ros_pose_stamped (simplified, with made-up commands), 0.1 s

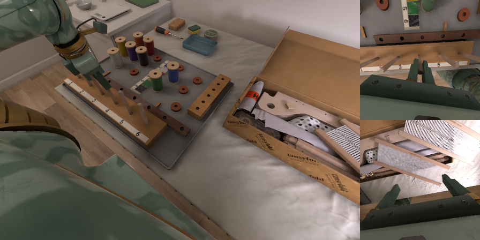R 537 -430 323, 0 0 -100, 0 -100 0, 110. L 331 439 141, 15 -4 -99, -28 -96 -1, 11. Base. Head 36 57. Camera 195 42 462, 44 32 -84, 59 -80 0
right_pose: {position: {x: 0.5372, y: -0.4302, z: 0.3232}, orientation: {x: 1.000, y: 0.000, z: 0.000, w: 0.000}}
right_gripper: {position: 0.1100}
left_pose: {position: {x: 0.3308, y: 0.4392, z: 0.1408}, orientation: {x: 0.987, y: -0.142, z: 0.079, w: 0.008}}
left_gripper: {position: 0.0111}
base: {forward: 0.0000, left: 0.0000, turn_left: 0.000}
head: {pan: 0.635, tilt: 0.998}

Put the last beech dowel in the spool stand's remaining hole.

right_pose: {position: {x: 0.5373, y: -0.4302, z: 0.3231}, orientation: {x: 1.000, y: 0.000, z: 0.000, w: 0.000}}
left_pose: {position: {x: 0.3307, y: 0.4400, z: 0.1303}, orientation: {x: 0.987, y: -0.142, z: 0.079, w: 0.008}}
left_gripper: {position: 0.0000}
base: {forward: -0.0001, left: 0.0001, turn_left: 0.000}
